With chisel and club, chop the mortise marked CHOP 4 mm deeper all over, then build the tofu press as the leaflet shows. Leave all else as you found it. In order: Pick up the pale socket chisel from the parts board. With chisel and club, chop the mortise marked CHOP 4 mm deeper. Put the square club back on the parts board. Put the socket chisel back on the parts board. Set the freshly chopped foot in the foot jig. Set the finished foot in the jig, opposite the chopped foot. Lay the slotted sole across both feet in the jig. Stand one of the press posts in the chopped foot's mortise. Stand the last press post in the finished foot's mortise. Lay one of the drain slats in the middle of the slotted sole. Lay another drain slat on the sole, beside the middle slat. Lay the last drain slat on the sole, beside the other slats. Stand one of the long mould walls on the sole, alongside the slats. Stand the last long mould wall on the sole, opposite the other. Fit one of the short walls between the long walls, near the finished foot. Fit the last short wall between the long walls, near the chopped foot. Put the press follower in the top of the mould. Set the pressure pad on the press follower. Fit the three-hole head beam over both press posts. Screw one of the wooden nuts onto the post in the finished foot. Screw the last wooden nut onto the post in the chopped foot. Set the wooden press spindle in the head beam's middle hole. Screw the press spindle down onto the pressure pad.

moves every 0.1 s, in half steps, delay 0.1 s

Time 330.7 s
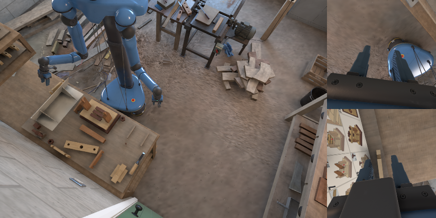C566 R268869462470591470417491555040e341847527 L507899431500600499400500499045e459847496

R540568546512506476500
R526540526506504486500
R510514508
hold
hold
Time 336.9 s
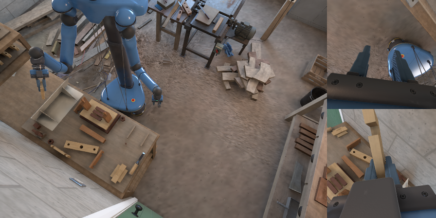C566 R327775393510554416413464467018e329819468 L507899431500600499400500499045e459847496

R610498487502474506500
R608506491504474508500
R608514495504476508500
R608520499506476506500
R606528503506476506500
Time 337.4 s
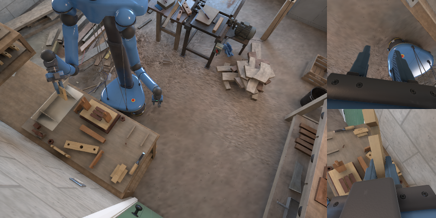C566 R360776389526558423427459445018e347817463 L507900431500600499400500499045e459847496

R604532507508478508500
R600538511508478508500
R598542515508478508500
R594552517510480508500
R588560521512482508500
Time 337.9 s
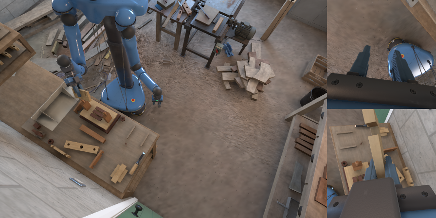C566 R385785391536565433442459429018e358818466 L507900431500600499400500499045e459847496

R578570523514482508500
R568578522516484510500
R550590520518488510500
R532598520518492508500
R514604518518496508500
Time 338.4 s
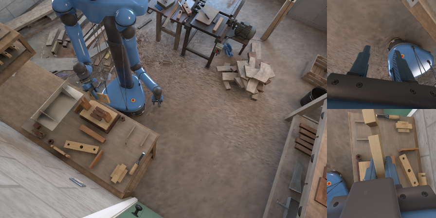C566 R405806397539577449457466416018e367824473 L507900431500600499400500499045e459847496

R498606516520500508500
R484606516520502508500
R476604518520504506500
R470600520518506506500
R464598522518506506500
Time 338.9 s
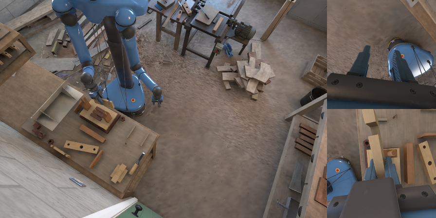C566 R405835401533587465460479411018e364831483 L507899431500600499400500499045e459847496

R462598526518508506500
R462596528518508506500
R462592532518508504500
R462588534518508504500
R466584534516508504500
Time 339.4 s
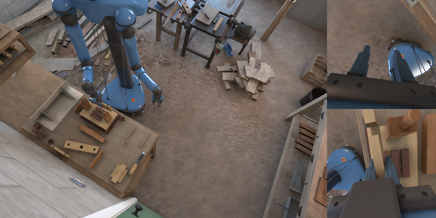C566 R393865409526594480453494412018e357839494 L507899431500600499400500499045e459847496

R470578530512506504500
R482564520508502502500
R492548510
R498526502
R500508500500502502500
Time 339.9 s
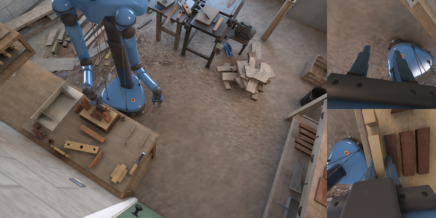C566 R388882415524596487451500413018e355841498 L507899431500600499400500499045e459847496

hold
R500498502500500500500
R500498500
R498500498500500502500
R496500494502502504500
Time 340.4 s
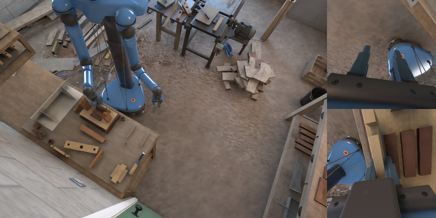C566 R388883414522597487450500413018e355841498 L507899431500600499400500499045e459847496

hold
hold
hold
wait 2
R500500502
hold
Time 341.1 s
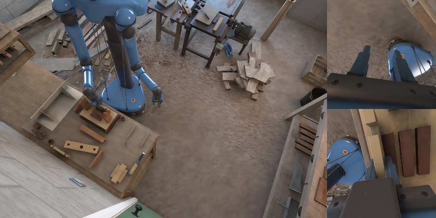C566 R388883414521597488450500414018e356840497 L507899431500600499400500499045e459847496

hold
hold
hold
R500500500500498498500
hold
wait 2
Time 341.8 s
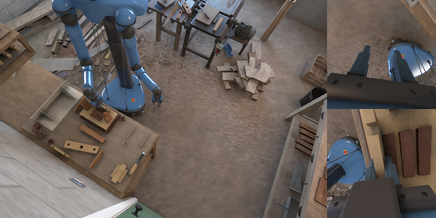C566 R388884414522597488450500413018e356840497 L507899431500600499400500499045e459847496

R498502500
R498506500498500498512
hold
R500500500500500500500
hold
